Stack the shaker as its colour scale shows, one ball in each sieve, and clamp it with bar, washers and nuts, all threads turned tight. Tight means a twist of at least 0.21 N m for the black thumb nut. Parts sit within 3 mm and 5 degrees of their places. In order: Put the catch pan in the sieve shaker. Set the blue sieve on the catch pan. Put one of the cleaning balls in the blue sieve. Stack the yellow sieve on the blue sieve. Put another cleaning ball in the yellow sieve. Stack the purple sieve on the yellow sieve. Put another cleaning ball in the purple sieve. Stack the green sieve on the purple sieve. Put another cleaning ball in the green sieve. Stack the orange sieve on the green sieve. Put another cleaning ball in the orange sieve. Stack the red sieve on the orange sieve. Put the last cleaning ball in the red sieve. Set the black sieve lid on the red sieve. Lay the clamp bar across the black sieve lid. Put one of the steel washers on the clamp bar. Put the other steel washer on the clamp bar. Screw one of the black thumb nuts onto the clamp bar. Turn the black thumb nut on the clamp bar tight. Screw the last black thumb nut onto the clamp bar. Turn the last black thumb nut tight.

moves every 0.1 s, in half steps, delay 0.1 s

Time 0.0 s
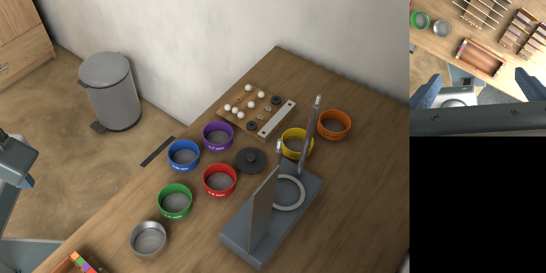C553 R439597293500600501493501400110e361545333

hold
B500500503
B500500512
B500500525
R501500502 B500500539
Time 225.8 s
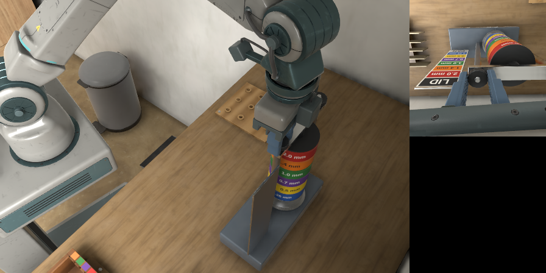C553 R521632345501600500560500580028e461576409

R500502500500500500518
hold
hold
R500500500
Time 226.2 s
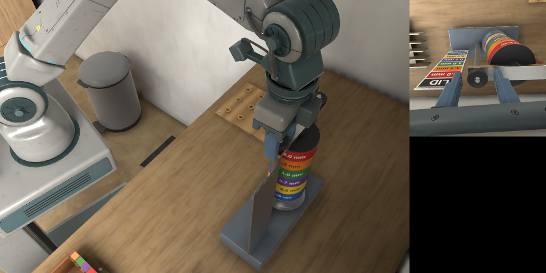C553 R521632346500600500560500580046e461576409

R500500500500492500500
R500500500500452500500
R500500500500410500500e487482487
R500498500500390500500
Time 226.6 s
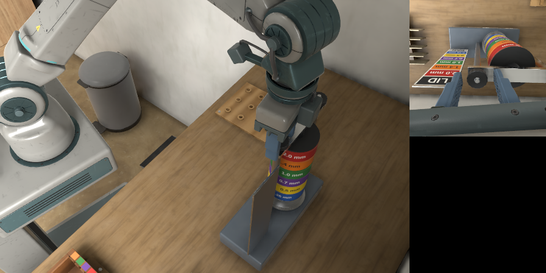C553 R521632346500600500540500592046e459574407

R501500502500386500500
R500498500500384500500
R499498498501384502500
R500500500501386502500
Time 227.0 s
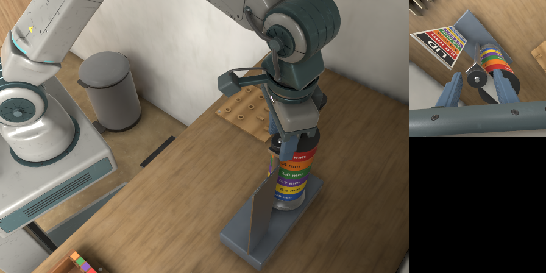C553 R521632346500600500459500591046e455569402

R500500500500386500500
R500500500502386499500
R500498500502384499500
R500500500500384500500e486486478
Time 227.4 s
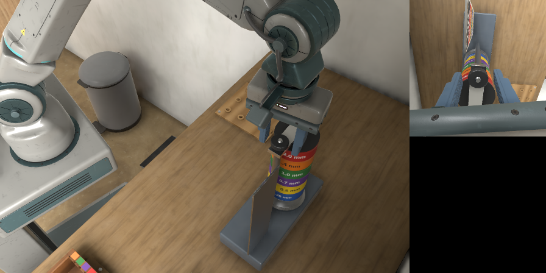C553 R521632346500600500405500531046e450564396

R498500501500386500500
R500500500500386500500
R500498497501386502500
R500498500501384502500
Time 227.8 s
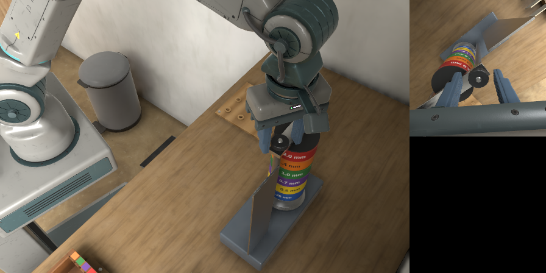C553 R521632346500600500413500451046e448562392

R501500502500384500500
R498500501500386500500
R499500498500386500500
R500500500500386500500
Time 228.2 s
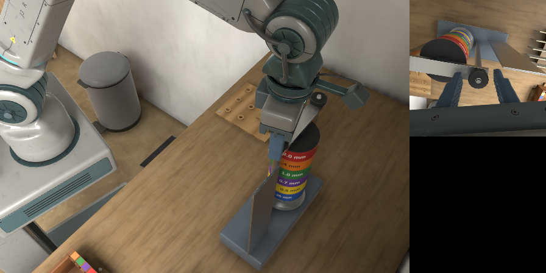C553 R521632346500600500478500402046e445560387

R500500500500384500500
R500498500501384502500
R500500500501386502500
R502500499500386500500e495498486
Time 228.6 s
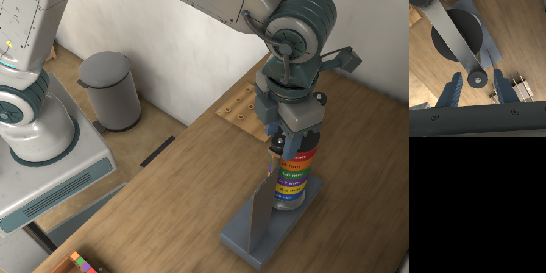C553 R521632346500600500558500419046e443559382

R500500500500392500500
R498500501500432500500
R499500498500474500500
hold
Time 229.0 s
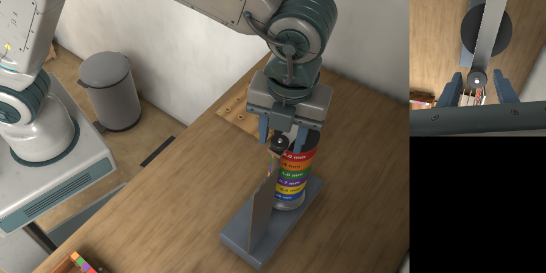C553 R521632346500600500594500467046e442559380

R500498500500500500472
hold
R500500500
hold
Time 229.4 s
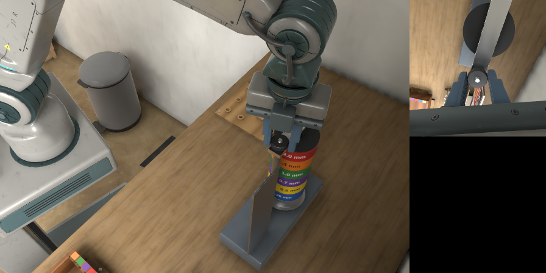C553 R521632346500600500595500468029e442559380

R503500500500508500500
R503500500499546498500
R503500500499588498500
R503500500499612498500
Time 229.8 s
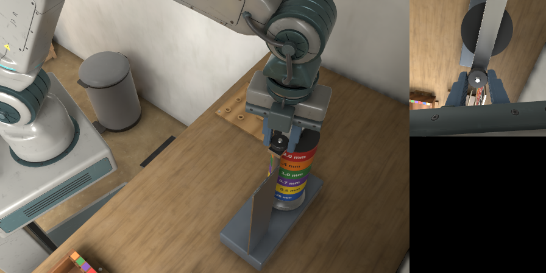C553 R521632346500600500586500448029e443559382

R503500500499616498500
R503500500499616498500
R503500500499616498500
R503500500497618500500
